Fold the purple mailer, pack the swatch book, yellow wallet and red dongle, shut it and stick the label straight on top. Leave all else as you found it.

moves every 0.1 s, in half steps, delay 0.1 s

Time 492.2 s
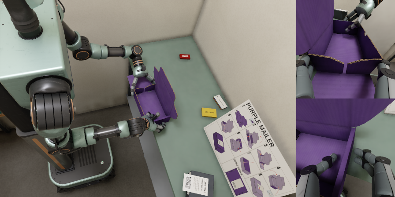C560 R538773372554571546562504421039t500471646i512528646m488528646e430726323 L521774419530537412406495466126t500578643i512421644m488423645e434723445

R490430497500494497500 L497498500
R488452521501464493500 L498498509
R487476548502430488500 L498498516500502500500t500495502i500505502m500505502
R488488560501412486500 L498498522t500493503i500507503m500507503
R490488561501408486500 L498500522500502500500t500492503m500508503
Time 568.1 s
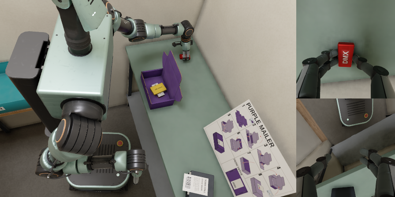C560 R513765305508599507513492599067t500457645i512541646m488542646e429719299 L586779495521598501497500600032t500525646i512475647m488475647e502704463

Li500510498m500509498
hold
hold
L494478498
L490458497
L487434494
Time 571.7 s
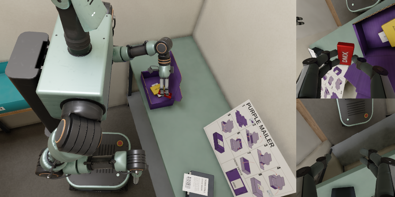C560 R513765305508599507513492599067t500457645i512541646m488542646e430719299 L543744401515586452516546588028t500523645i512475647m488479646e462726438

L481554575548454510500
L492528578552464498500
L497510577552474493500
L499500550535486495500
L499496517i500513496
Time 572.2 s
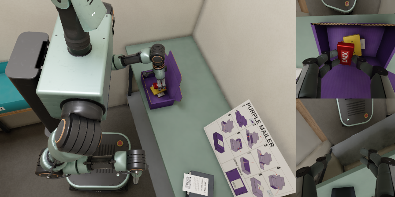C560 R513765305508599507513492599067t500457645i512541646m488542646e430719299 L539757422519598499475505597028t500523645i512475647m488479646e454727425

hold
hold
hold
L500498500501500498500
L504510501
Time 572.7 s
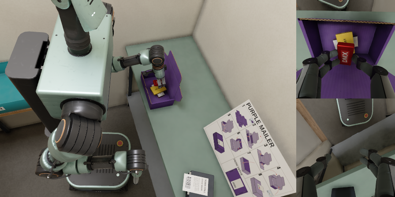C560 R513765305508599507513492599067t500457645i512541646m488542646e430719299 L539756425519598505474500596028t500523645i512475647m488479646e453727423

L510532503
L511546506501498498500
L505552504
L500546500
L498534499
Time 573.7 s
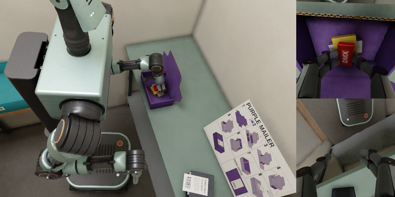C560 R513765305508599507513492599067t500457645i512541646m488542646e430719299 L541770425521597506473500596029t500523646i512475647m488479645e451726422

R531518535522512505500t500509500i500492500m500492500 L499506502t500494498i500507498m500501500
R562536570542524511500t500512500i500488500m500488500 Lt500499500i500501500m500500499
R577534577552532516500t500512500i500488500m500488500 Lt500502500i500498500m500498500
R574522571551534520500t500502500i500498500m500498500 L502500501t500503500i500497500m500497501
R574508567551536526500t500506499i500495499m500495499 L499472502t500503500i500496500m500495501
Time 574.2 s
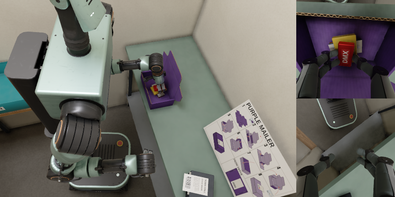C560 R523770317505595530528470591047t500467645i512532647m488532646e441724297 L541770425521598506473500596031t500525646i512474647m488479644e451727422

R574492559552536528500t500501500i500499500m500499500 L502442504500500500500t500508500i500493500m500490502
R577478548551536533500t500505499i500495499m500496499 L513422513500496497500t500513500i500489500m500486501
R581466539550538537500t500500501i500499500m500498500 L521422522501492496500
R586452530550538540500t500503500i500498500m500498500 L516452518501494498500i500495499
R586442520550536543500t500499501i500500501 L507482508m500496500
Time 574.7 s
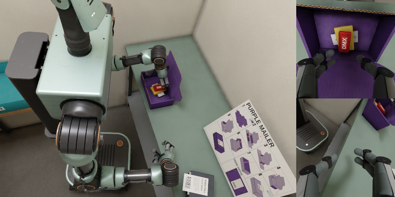C560 R543767332497572569566449556039t500472645i512527646m488528646e465727290 L544756428522597507470500595055t500537646i512464647m488466646e457727427

R592428510552536544500m500500501 L499496502
R595416499551536546500t500499500
R597406488551532546500
R600396477554530548500
R603386464555528549500
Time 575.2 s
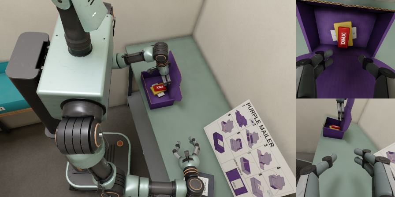C560 R566750335501537593593465513040t500471646i512528647m488528647e488723283 L545754429522597507469500595059t500539646i512462646m488462646e458727429

R599386456553526545500
R561426469534516527500
R516474490513506510500
hold
hold
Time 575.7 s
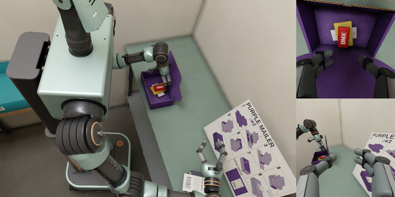C560 R589725326514500599599501486039t500471645i512528647m488528647e502716279 L545754429522597508469500595060t500539646i512462646m488462646e458727429

hold
hold
hold
R498498503 L499500502
hold
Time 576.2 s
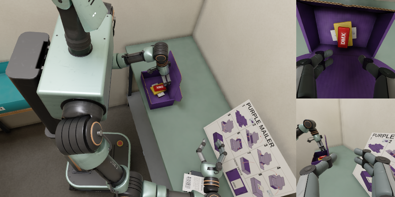C560 R588725326514500599599501486039t500471645i512528647m488528647e502716279 L545754429522597508469500595060t500539646i512462646m488462646e458727429

hold
R496498502
hold
B498502504
B492509516
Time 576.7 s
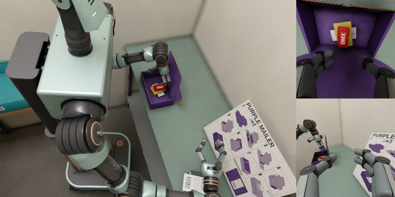C560 R588725327514500599599501486040t500471645i512528647m488528647e501716279 L545754429522597508469500595060t500539646i512462646m488462646e458727429

B484519534
B477528549
B471534561
B468536566
R496496502 B468535565
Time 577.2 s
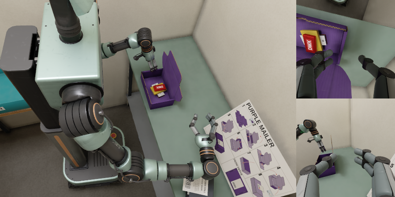C560 R580725363498500600600501502040t500471645i512528647m488528647e502717298 L521754457521597511454500589060t500539646i512462646m488462646e439727441

B470533561
B475527551
B484518534
B493508517
hold
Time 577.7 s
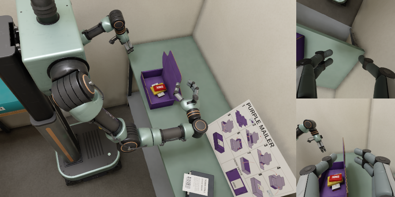C560 R563724401480500598598500520039t500471645i512528647m488528647e499716325 L488754482519597514439500579060t500539646i512462646m488462646e408727452

hold
hold
hold
hold
hold
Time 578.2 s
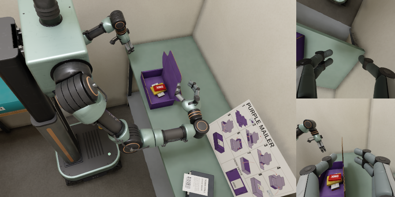C560 R565725400480500598598501520039t500471645i512528647m488528647e499716326 L490754481518597515438499579060t500539646i512462646m488462646e408727452

hold
hold
hold
L544496496481468492500
L587490493463434486500
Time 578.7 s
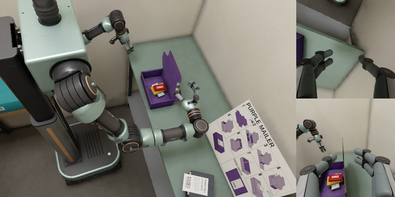C560 R565725400480500598598501520039t500471645i512528647m488528647e499716326 L490754481518597514437501577060t500539646i512462646m488462646e407727452

L609480495454422487500
L611470492453420488500
L606458492452420493500
L600448490448422497500
L593438492448424502500
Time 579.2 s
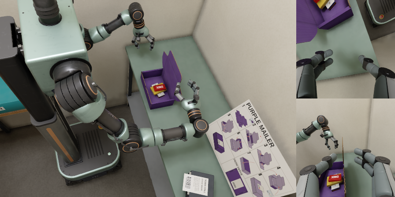C560 R565725400480500598598501520039t500471645i512528647m488528647e499716326 L519747479527596488404528509060t500539646i512462646m488462646e432725461

L590430490445426508500
L582428484443430514500
L576428471441432519500
L563440450437438524500
L545456437440450527500
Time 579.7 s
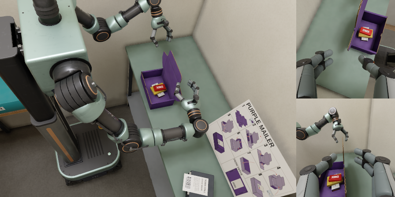C560 R565725400480500598598501520039t500471645i512528647m488528647e499716326 L541730474532587463417506444060t500539646i512462646m488462646e455714471

L525476456459470519500
L507490482
hold
hold
hold
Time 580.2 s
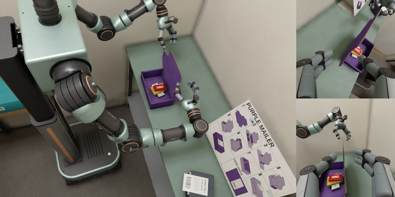C560 R564725400480500598598501520039t500471645i512528647m488528647e499716325 L547724464531578445434477429060t500539646i512462646m488462646e461711470

hold
L497498500
L494498501
hold
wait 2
R496498505499500504500t500504500i500495500m500495500
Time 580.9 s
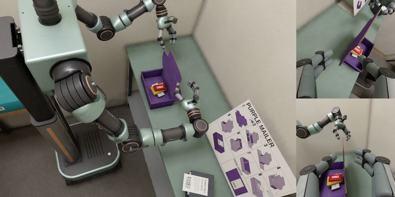C560 R564725400480500598598501520039t500471645i512528647m488528647e499716325 L547724465531578446434477429060t500539646i512462646m488462646e460711470

R495500509498500509500t500505500i500494500
R494500513497500508500t500505500i500494500m500494500
R493498515498502506500t500505500i500494500m500494500
R492496517t500505500i500494500m500494500
R493498518t500505500i500494500m500494500
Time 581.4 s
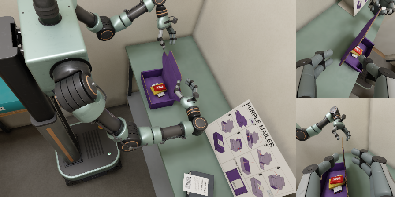C560 R564725403480500598598506520028t500477645i512521647m488522647e498717327 L547724465531578446434477429060t500539646i512462646m488462646e460711470

R492498519t500505500i500494500m500494500 L498498499
R492498519t500505500i500494500m500494500
R493498515t500505500i500494500m500494500
R495498509t500505500i500494500m500494500
R496498505t500505500i500494500m500494500
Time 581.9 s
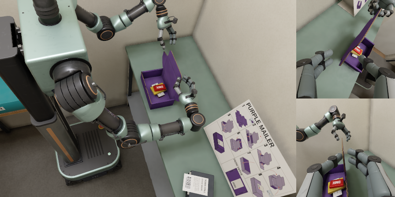C560 R563725408480500598598507520011t500484645i512512647m488513647e497718330 L547724465531578446434477429060t500539646i512462646m488462646e460711470

Rt500505500i500494500m500494500
Rt500505500i500495499m500494499
Rt500501500i500498499m500498499
Rt500509495i500492496m500493496
R496498499501500496500t500519489i500485492m500485492
R488500498507500475500t500526484i500479488m500480489
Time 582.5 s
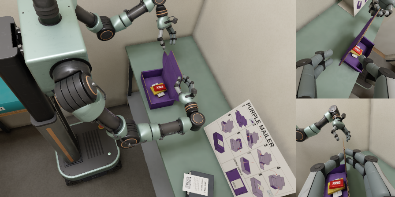C560 R562725408480500598598507520000t500490646i512506647m488506646e497718331 L547724465531578446434477429060t500539646i512462646m488462646e460711470

R481504495513500452500t500524486i500480489m500481490
R478508493515500440500
R479512494516500438500i500479489m500483491
R481516495516500438500
R481520495515500440500
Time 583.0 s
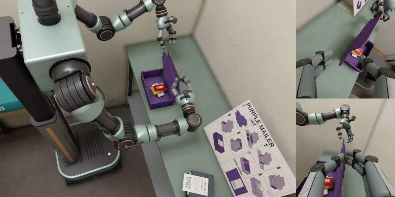C560 R558726407480497598592465518000t500491644i512507647m488504645e494719329 L546724465531578446433477429060t500539646i512462646m488462646e460711470

R484524495513500439500i500476487m500485492
R485526496514500437500
R485528496514500437500
R488528496514500437500t500522487m500482491
R490526497514500437500
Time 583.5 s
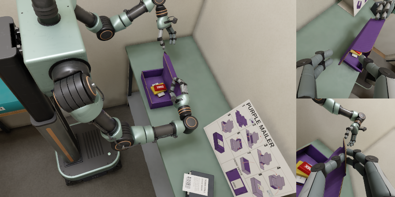C560 R554729406478495597559420509000t500492644i512507646m488506646e491721329 L547724465531578446434477429060t500539646i512462646m488462646e460711470

R490526497515500440500
R492526497515500440500
R496526499515500440500
R500524500514500437500i500478488m500480489
R502524501516500436500
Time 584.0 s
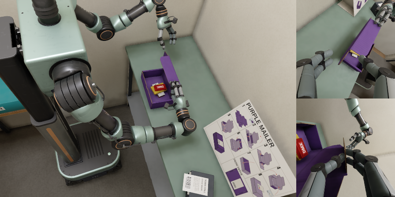C560 R553734406475494597512401496000t500492644i512506646m488506646e492720330 L547724465531578446434477429060t500539646i512462646m488462646e460711470

R504524501514500437500
R504524501515500440500
R506522502516500438500
R507520501513500442500
R504514501507500462500
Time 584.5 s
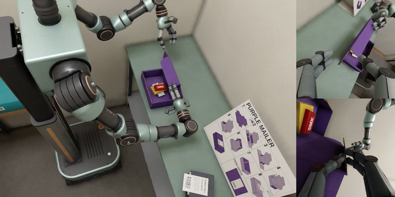C560 R554740406472494596451415481000t500492644i512506646m488506646e497718333 L547724465531578446434477429060t500539646i512462646m488462646e460711470

hold
hold
hold
R496494499493500525500t500512494i500489495m500489495
R491484498486500550500t500501500i500499500m500499500
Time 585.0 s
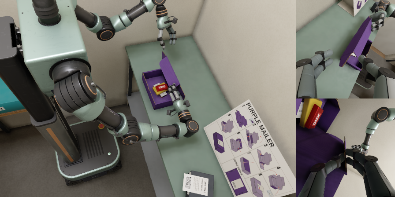C560 R554742406471495596438425478000t500492644i512506646m488506646e498717334 L547724465531578446434477429060t500539646i512462646m488462646e460711470

R490480497483500560500t500499500i500501500m500501500
R488478498483500560500t500498500i500503500m500503500
R490478500484500562500t500497499i500503499m500503499
R493478499483502563500t500491500i500509500m500509500
R496478499483500560500t500483501i500519500m500517500
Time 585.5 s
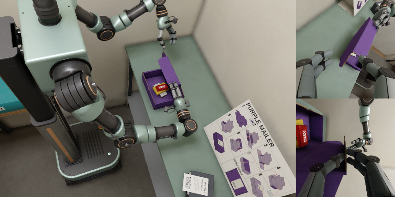C560 R553737406473494596483402490003t500489644i512510646m488509646e493720331 L547724465531578446434477429060t500539646i512462646m488462646e460711470

R498478499484500559500t500476501i500528499m500523500
R501480496486500553500t500480500i500525499m500522500
R502482494489500545500t500487500i500513500
R503486490491500537500
R504490485493500528500i500499501
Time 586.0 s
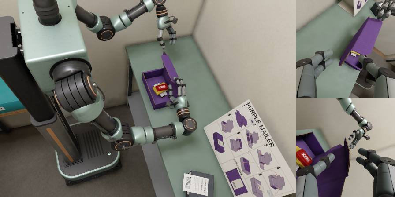C560 R553732405476495597533406503056t500463645i512539646m488535647e491721328 L547724465531578446434477429060t500539646i512462646m488462646e460711470

R507492472495500516500m500501500
R507494465494500511500i500499500
R501494480480494522500
R490494503463488540500
R490492513453490547500
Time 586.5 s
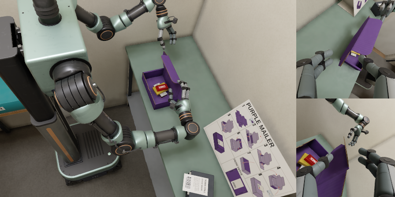C560 R555731399475500597552416513059t500461645i512538647m488538646e492720324 L547724465531578446434477429060t500539646i512462646m488462646e460711470

R493494512447496547500
R499494507445504546500
R504494501445512543500
R509492495445520543500
R513488493446528542500
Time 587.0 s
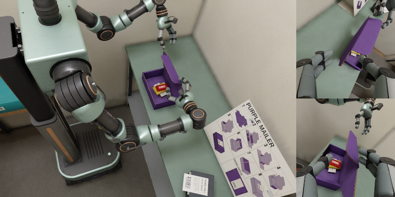C560 R554730401468532589580459544059t500461645i512538647m488538646e496718327 L547724465531578446434477429060t500539646i512462646m488462646e460711470

R517486491446536539500
R520484488447542537500
R524482483453548537500 L499502492494498498500
R528480481455554533500 L501504483487496494500
R529476480459560529500 L503506480485496493500
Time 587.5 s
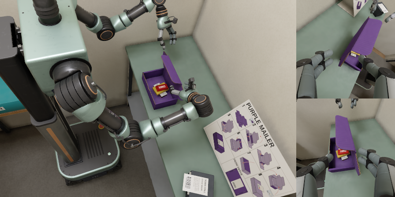C560 R559728399477560577597506524059t500461645i512538647m488538646e500716329 L547724464532578445434477429060t500539646i512462646m488462646e460711470

R524476483466560524500 L502504481487496494500
R508490503476544517500 L500502487491498495500
R489506527490524510500
R487508526498510503500
hold
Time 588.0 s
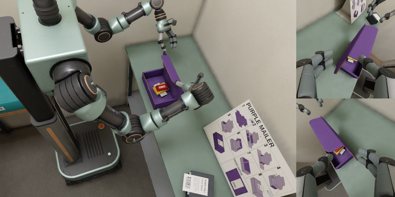C560 R565725396494578563593527474059t500461645i512538647m488538646e501716336 L548726460537570438434472430060t500539646i512462646m488462646e457713469

hold
hold
hold
hold
R498504512500496497500 L496504492505498504500
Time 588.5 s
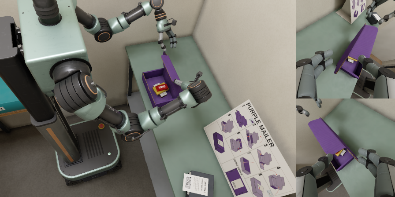C560 R564726399496578562592528471059t500461645i512538647m488538646e500716337 L548726460537570438434472430060t500539646i512462646m488462646e457713469

R500510523501492496500 L495510483511496506500
R502512527502490494500 L496514479515496507500
R503514522502492494500 L497514482513496506500
R502518514501496496500 L497516488508498503500
R498522506500498497500 L497520495503498502500
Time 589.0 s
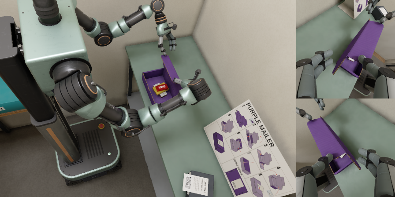C560 R565729404495578563594525477059t500461645i512538647m488538646e500716342 L548729457535576446438476426060t500539646i512462646m488462646e458715463

R496524502 L498524499
R497524500 L498524499
R499524502 L498524499
R500524500 L498524499
R500514500 L498516499t500499499
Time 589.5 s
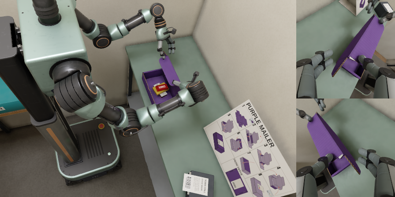C560 R565735405495578563595524478060t500461645i512538647m488538646e497717343 L547735456535577447438476425060t500540646i512462646m488462646e457716461

R498506499
hold
hold
R500500497496506505500i500496500m500496500 L497500500501494506500i500504500m500504500
R501502496493512509500i500495500m500495500 L494500501500486513500t500500501i500505500m500510500
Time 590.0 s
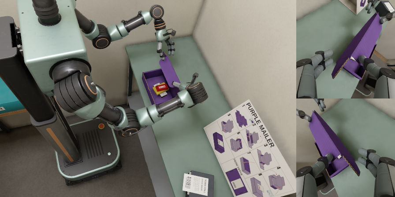C560 R565737405495578563595524478060t500460645i512538647m488538646e497718342 L547737456535577447439476425060t500540645i512462646m488462646e456716461

R497500498490514513500i500495500m500495500 L491500498500484516500m500505500
R491500498490516513500t500501500i500495500m500495500 L489500494499484517500i500505500m500505500
R486500499493518515500i500495500m500495500 L488500493496480517500i500505500m500503500
R484502498495522522500i500499500m500499500 L488502496491476518500i500505500
R486504499499526530500t500506499i500497499m500497499 L488506496481474523500t500496500i500501500
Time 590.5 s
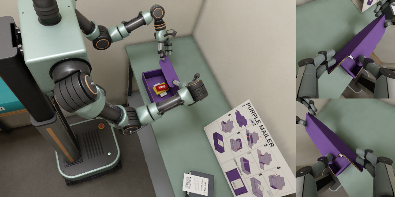C560 R564738404493581558587533464054t500460645i512531647m488531647e497717344 L545738456531581451455467417053t500540646i512469646m488470646e457716458

R487508500503528538500 L489510494475472528500t500493499i500502499m500503499
R489512501503526548500t500507499i500497499m500496499 L491512495469474536500t500492499m500504499
R489514501502522555500t500505500i500497500m500495500 L492514494464478543500i500502500
R490514503500518554500 L493514492465482541500m500504500
R490514503503516551500 L493514492466484537500
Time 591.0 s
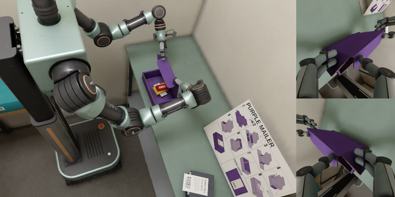C560 R560739404477575561559561447048t500464645i512528646m488530646e501715343 L543740454520576438487439422048t500537645i512472646m488471646e459714463

R488512503504514539500 L492512491472486529500
R485510503506512528500 L490510490477488520500
R485510503508512516500 L489510488483488509500
R482508503508512509500 L489508488487488500500
R482508503509510502500 L490508487492490494500
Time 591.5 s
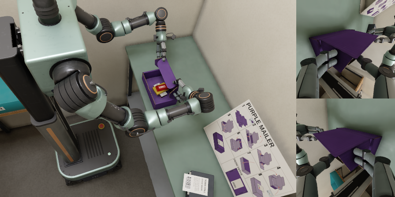C560 R558742404462563568530578445045t500465645i512526646m488528646e504713340 L541742452513563423510422438045t500535645i512473646m488472646e460712467

R483506505509506495500 L490506487496494492500
R481506505507500491500 L488506486500498490500
R478508505504496488500 L485508483504502488500
R475508506504492485500 L484510482507508485500
R472510503504490483500 L482510481510510485500
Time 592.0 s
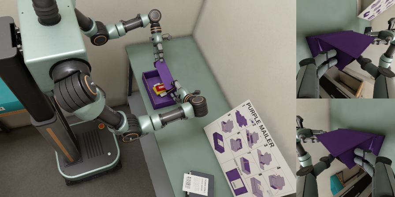C560 R554743403468560573531580449045t500466645i512528646m488528646e497718336 L538743450520560423508420440045t500534645i512471646m488472646e452717466

R470514502502488478500 L479514481511512483500
R469516501502486476500 L477516481513514480500
R469518501500484477500 L477520481515516481500
R473520502497482478500 L481520482515516484500
R476524501496482476500 L482524483517518485500
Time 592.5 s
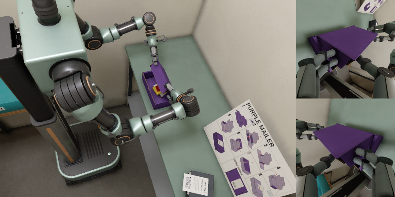C560 R548746402474566571551572453045t500466645i512531646m488526646e489722335 L532746448523565428489428431045t500533645i512468646m488474646e445721462

R478524503496482479500 L484526485518518487500
R478526503493482479500 L485526483520516488500
R480526502492482481500 L487526484520516488500
R482526503492484481500 L488526486517514485500
R483524505491486480500 L489526488515512484500
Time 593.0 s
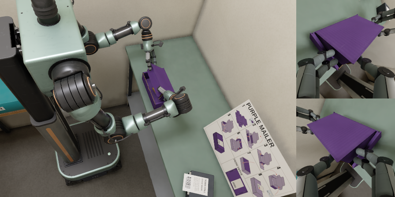C560 R543752400479576562573554458046t500466645i512532646m488526646e482724337 L527752446523576439469446422046t500533645i512467647m488474646e440724455

R483522505491488480500 L489522488515508484500
R485520503491488483500 L490520490515506481500
R485522503491488483500 L490522490515506481500
R488520503491490483500 L491522493514504483500
R490512503493492489500t500502500m500501500 L495514493509502489500
